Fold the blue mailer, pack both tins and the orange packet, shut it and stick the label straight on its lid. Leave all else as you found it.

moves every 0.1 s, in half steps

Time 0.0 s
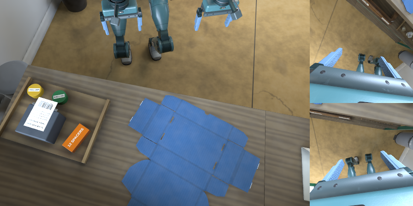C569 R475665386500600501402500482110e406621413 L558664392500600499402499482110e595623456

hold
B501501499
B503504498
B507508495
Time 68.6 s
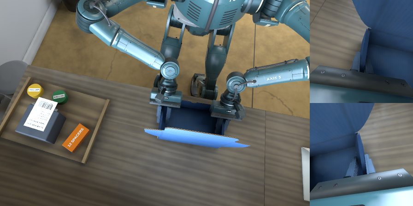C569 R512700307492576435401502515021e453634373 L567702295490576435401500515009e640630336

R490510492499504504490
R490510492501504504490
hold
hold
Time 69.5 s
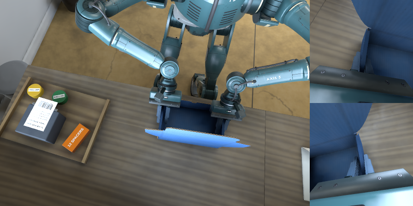C569 R512699306492575435401502516017e452634373 L567702295490576435401500515009e640630336

R495502495502502506500 L499520502498504501500
hold
hold
R493504496
hold
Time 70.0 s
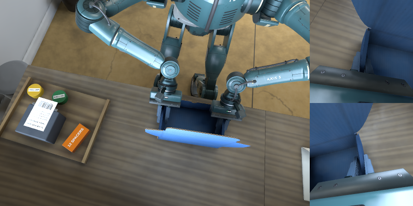C569 R512699306491575435401502515017e452633373 L567702295490575435401500515009e640630336

hold
R495504497501502504506
R495506497501502504510
R497506497501502504506
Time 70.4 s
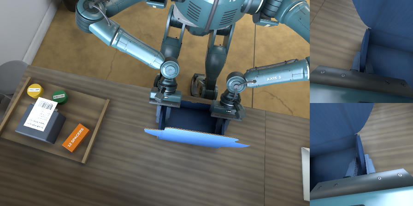C569 R512699306491575435401501516026e453634373 L567702295490576435401500515009e640630336

R499506498
R498514499 L501520502
R498522499
R499516498
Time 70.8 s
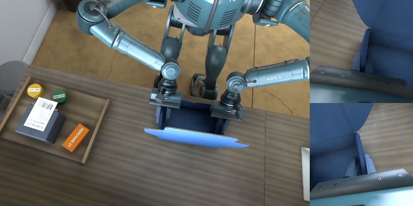C569 R512701306490575435401500516024e453635372 L567702295490575435401500516009e640630336

hold
R498506499502502499496
hold
R496504499502500501496
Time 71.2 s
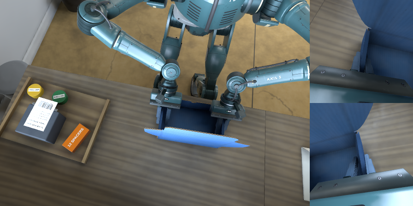C569 R512702306490575435401501516021e453635372 L567702295490575435401500516009e640630336

hold
R496504499501502502496
hold
R496502499
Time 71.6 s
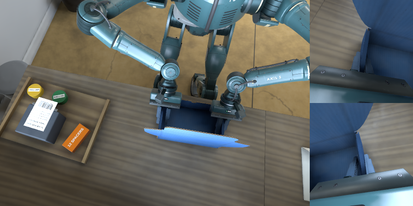C569 R512702306490575435401501516020e453635372 L567702295490575435401500516009e640630336

hold
R496498499503502503496
hold
R495498497
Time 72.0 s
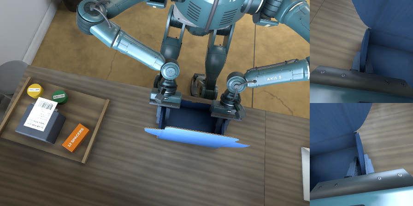C569 R512701306490575435401501516019e453635373 L567702295489575435401500516009e640630336

R495496497501500502496
hold
R497496497501502502496
R497494497
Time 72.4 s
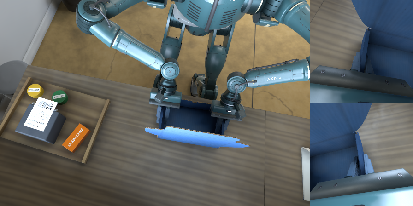C569 R511701307490576435401501516017e453635373 L567702295489575435401499516009e641630336

hold
R497498497501500502496
hold
hold
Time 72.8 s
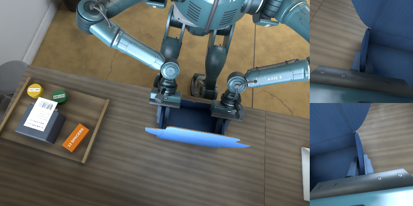C569 R511700307490576436401501516016e453634373 L567702295489575435401499516009e641630336

hold
R497498497501500502510
R497498497501500502505
hold
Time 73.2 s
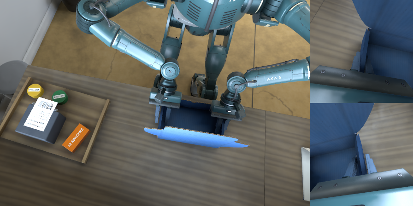C569 R511700306490576436401500516022e453634373 L567702295489575435401500516009e640630336

hold
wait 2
R499500498
R499498498
R501498498500500500496
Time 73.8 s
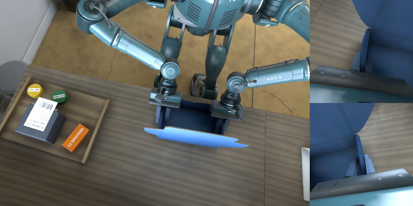C569 R511699306489576436401500516021e453634373 L567702295489575435401500516009e640630336

hold
R500500500500502500496
hold
R499502498
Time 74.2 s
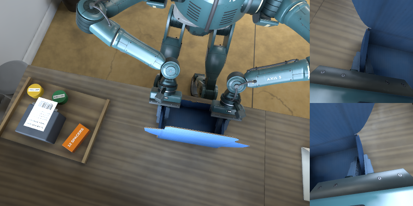C569 R511699306489576436401500517016e453634373 L567702295489575435401500517009e640630336

hold
R499502498501500502496
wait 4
R501502498
hold
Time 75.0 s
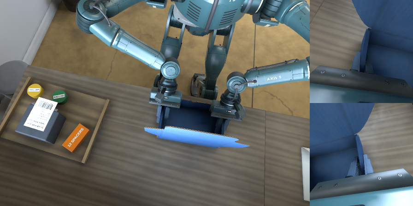C569 R511699306489576436401500517015e453634373 L567702295489575435401500516009e640630336

hold
hold
R499502498500500500490
R499500498
hold
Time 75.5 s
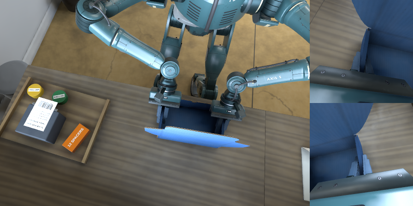C569 R511699306489576435401500517009e453634373 L567702295489575435401500516009e640630336

R503502497501500502495
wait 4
R499502498500500500500
hold
hold
hold
R501502498500500500505
hold
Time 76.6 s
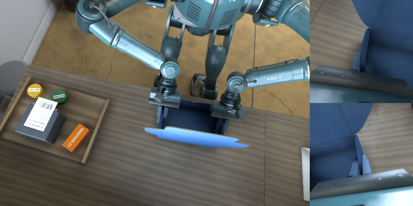C569 R511699306489576436401499517009e453634373 L567702295489575435401500516009e640630336

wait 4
R503508497
R503516497
R504522499
R504530499
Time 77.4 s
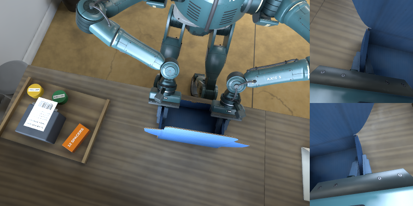C569 R511700306489575435401500516009e453634373 L567702295490575435401500516009e640630336

R504536499
R502538499502500501500
R502540499505500503500
R502542499
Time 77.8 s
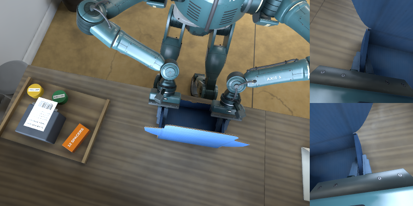C569 R511702306489575435401499516010e453636372 L567702295489575435401500516009e640630336

R502538499503500503500
R502538499504502505500
R502536499
hold
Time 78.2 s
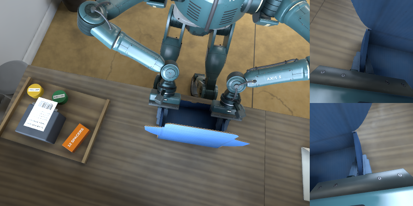C569 R511703306488575435401499516010e453636372 L567702295490575435401500516009e640630336

hold
R502526499503502503500 L500514500
R502516499502502501500 L500510500498500501500
R502508499501500502500 L500504500
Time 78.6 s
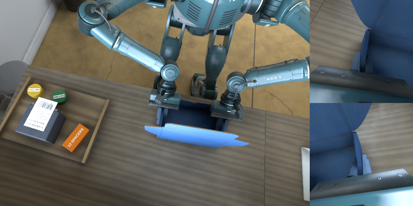C569 R511703306488575435401499516009e453636372 L567702295490575435401500516009e640630336

R502500499500500500510 L499500498498500501510
R502496499500500500506 L499498498498500501504
R501496498501500502515 L499496498498500501514
R499496498 L499494498
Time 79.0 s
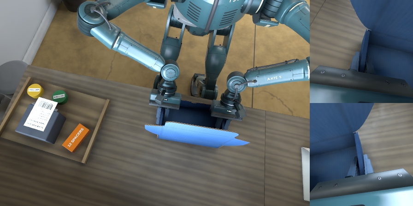C569 R511703306489575435401499516020e453636372 L567702295490575435401500516018e641630336

R498492501 L500488500502500499500
R499476504510500497500 L502464508514500496500
R502460506519502495500 L503438512528500495500
R502450508524502496500 L504426515536500494500
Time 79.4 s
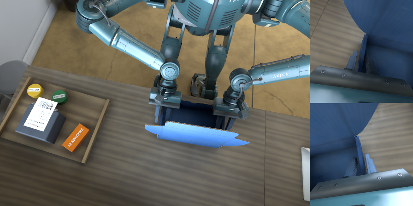C569 R511697307490580441401499516026e453632373 L567694296491582443401501516026e642624338

R502452508526500495500 L508426514534500495500e507458519
R502452508525500493500 L529426509520500497500e526466526
R497452511523500494500 L554428502e551478534
R471462529515504496500 L564432497502500499500e557486536
